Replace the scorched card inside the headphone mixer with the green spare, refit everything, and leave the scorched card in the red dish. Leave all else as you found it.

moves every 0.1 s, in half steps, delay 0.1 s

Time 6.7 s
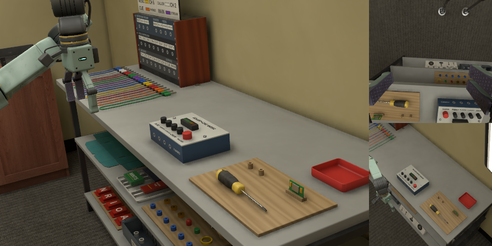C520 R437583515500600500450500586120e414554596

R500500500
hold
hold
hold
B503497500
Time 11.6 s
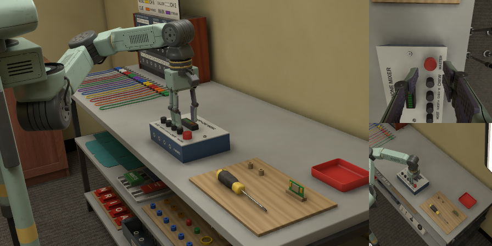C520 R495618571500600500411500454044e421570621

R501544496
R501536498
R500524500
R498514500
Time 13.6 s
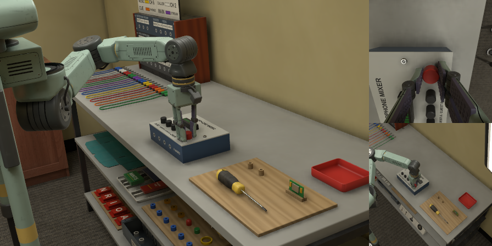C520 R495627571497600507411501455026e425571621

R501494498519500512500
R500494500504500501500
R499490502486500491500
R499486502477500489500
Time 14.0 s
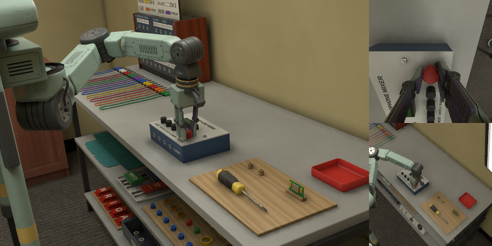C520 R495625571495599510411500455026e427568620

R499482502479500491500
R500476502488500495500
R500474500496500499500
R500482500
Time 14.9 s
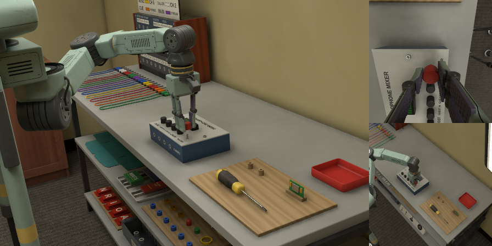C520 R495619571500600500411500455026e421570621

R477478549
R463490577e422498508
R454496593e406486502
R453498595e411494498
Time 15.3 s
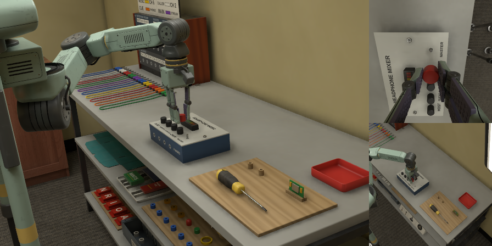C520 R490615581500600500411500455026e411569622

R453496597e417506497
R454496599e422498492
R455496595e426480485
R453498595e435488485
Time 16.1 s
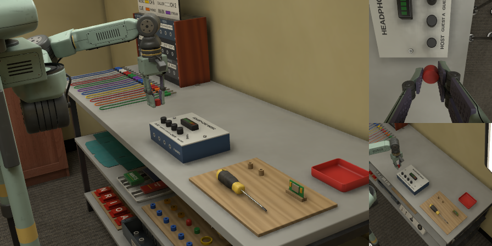C520 R469617624500600499411500455026e379572618

R502596500502500500500
R501586498
R500564500
R500540500
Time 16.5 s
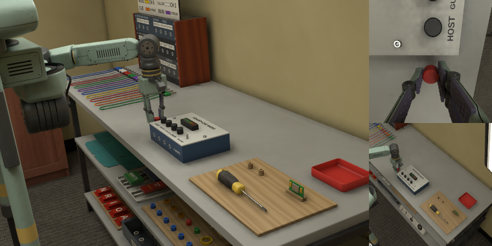C520 R468635625500600500411500455026e379579619

R500524500
R500518498
hold
R500502500
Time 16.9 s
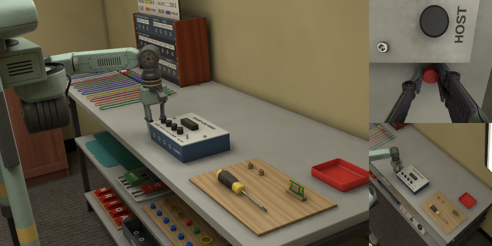C520 R468642624500600500411500455026e378582619

hold
hold
R500500502500500500518
hold
R500500500
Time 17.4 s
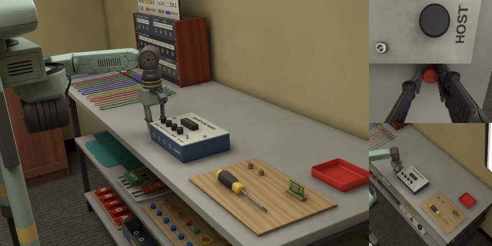C520 R468642625500600500411500455030e378582619

hold
hold
hold
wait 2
R500482500
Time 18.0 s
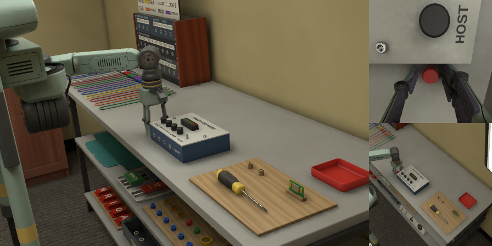C520 R468642625500600500411500455044e378582619

R500460500
R500432500
R500412500
R501398498
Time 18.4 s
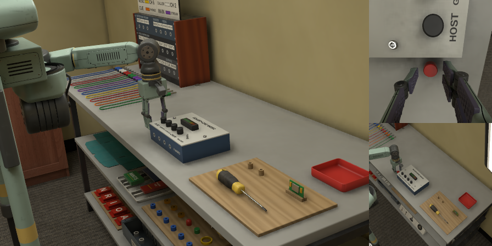C520 R468634625500600500411500455044e378578619

R504402493500500500492
R518428463
R535464430
R545494411
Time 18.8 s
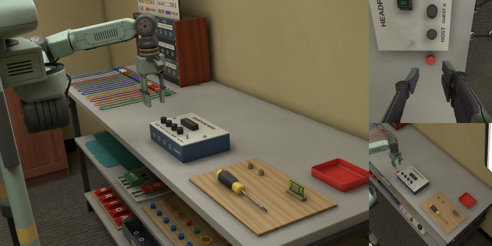C520 R470614622500600501411501455038e381568618

R546512407
R545520405
R545520405
R544518407
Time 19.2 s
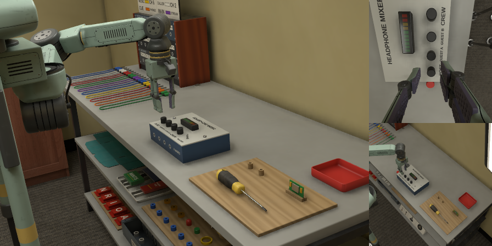C520 R480615602500600501411500455036e392565620

R540516417
R532512435
R521508458
R509504479
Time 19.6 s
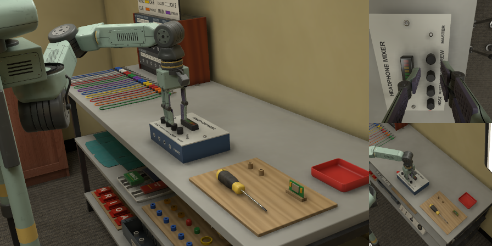C520 R489618584500600501411500455036e406562620

hold
hold
hold
hold
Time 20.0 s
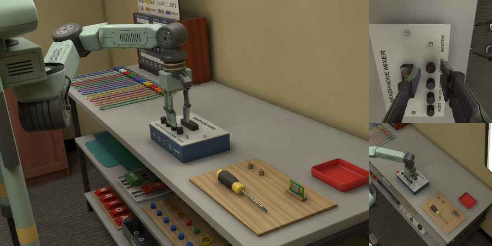C520 R490619582500600501411500455036e408562620

R500512500
R500524500498498500500
R500532500
R500530500500500500500
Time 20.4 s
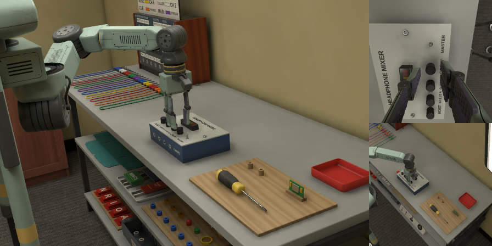C520 R490621582500600500411500454036e408563621

R500522500
R500514500
R500508500
hold
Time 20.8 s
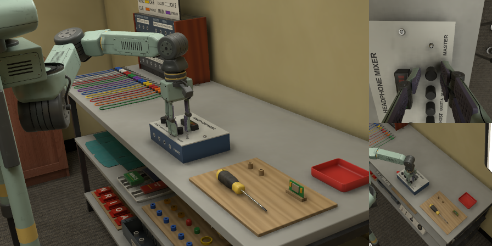C520 R490627582500600500411500454036e409566621

hold
R500500500500500500474
hold
hold
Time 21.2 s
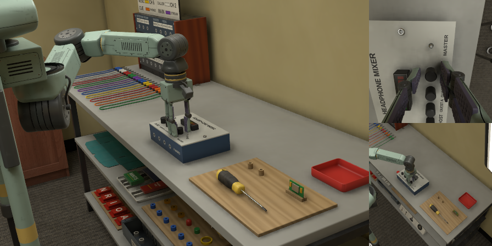C520 R490627582500600500411500454031e409566621

hold
hold
hold
hold
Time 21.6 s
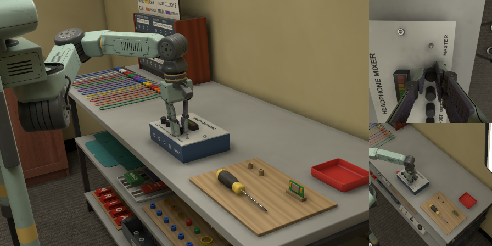C520 R490627582500600500411500454018e408566621

hold
hold
hold
R500498498510500506500
R501496498519500510500
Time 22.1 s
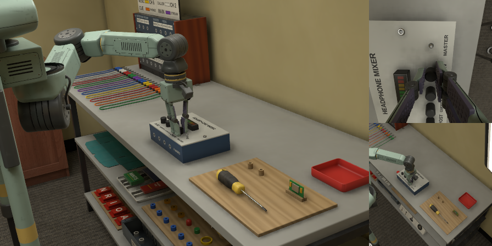C520 R490627582500600501411500454018e410565621

R501496498524500513500
R501492498521500511500
R500492500504500501500
R499490502486500491500
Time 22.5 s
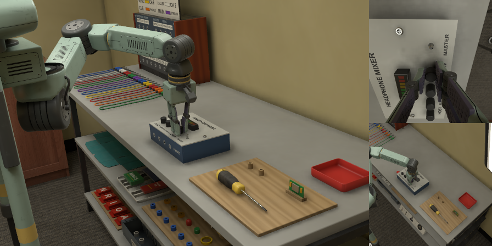C520 R490626581492599515411500455018e416559618

R499486502477500489500
R500482502479500491500
R500478500486500495500
R500474500
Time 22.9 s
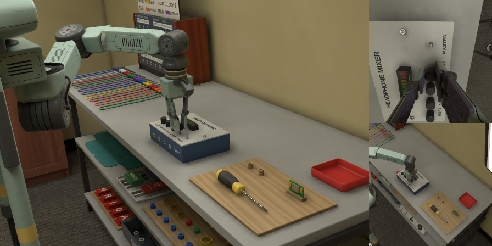C520 R490622582500600501411500454018e408564621

R500482500
R500494500
hold
hold
R496488507
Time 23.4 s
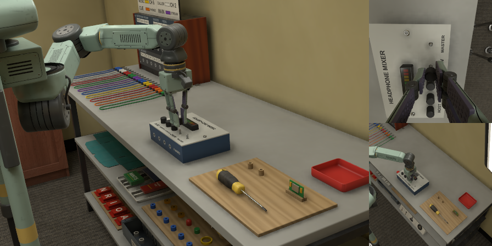C520 R490619582500600500411500455018e408563620

R490476519
R478482544
R467496569
R460504583
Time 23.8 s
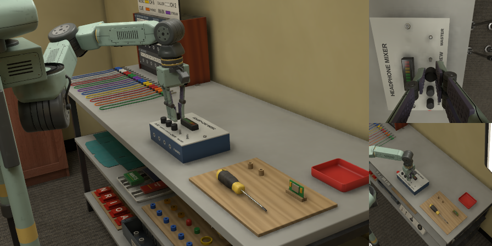C520 R486616588500600500411500455018e400564620

R457504588
R456506591
R456506593
R456506591
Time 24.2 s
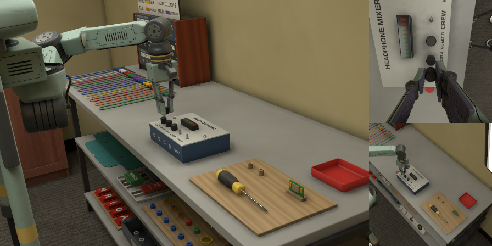C520 R478617605500600499411500454018e389567620

R457506588
R458510590
R461518585
R469546567
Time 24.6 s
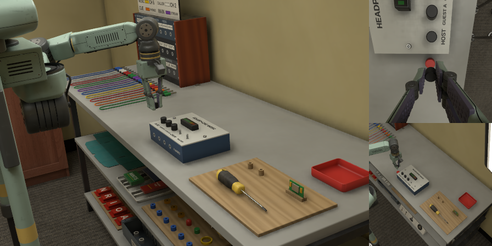C520 R468619625500600499411500454018e379571618

R478572544502500500500
R490580519
R497572505
R500552500
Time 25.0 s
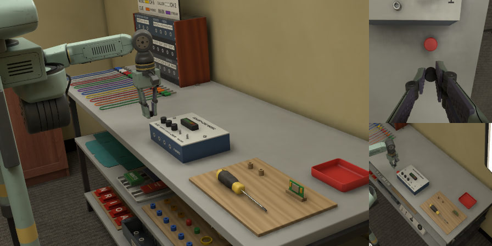C520 R463634635500600500411500455018e374580618

R502534500
R500522500
R500514500
R500508500
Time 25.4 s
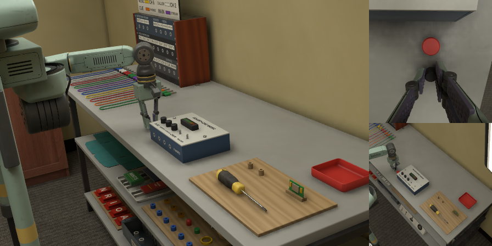C520 R463641635500600500411500455018e374583618

hold
hold
hold
R500500500500500500518
hold
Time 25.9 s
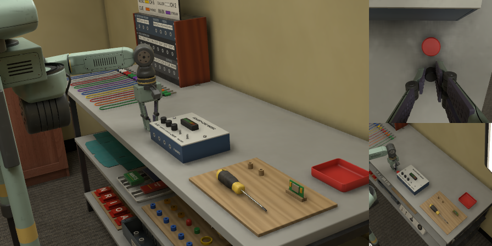C520 R463642635500600500411500455018e374583618

hold
hold
hold
hold
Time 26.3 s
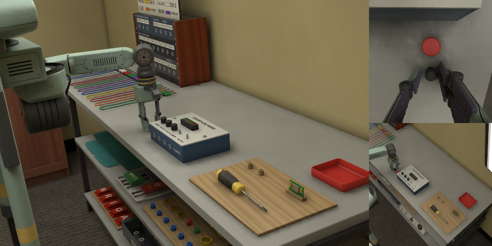C520 R463642635500600500411500455036e374583618

hold
hold
R500484500
R501464498
R504442491
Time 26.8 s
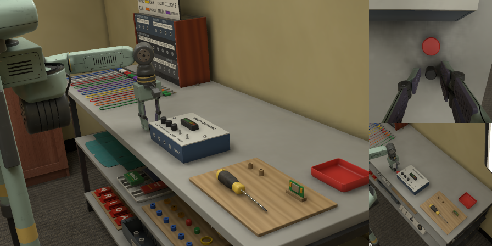C520 R463639635500600500411500454036e374583618

R508426482
R516424465
R526432446
R535450430
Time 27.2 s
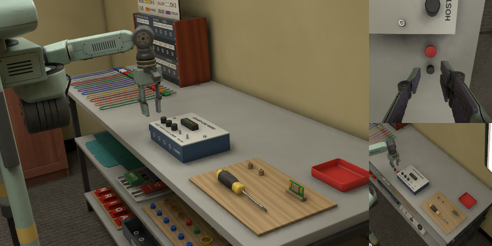C520 R467622628500600500411500454036e377573618

R540468419
R541478414
R541482414
R541482414
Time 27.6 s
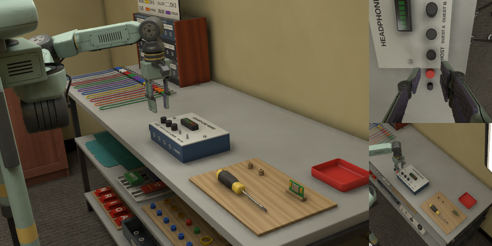C520 R474617612500600501411500454036e384569619

R541484414
R540494419
R535506432
R519520460
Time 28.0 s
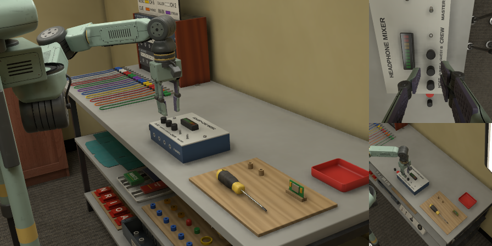C520 R483615594500600501411500455036e396564620

R508526484
R501518496
R500506500
hold
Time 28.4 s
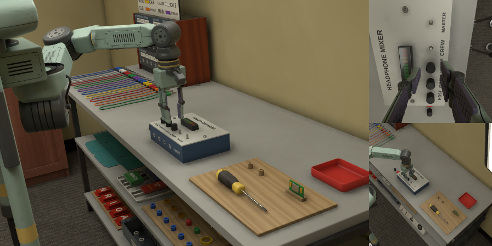C520 R485619590500600500411500455036e400564621

hold
R500512500
R500524500
R500532500
R500532500
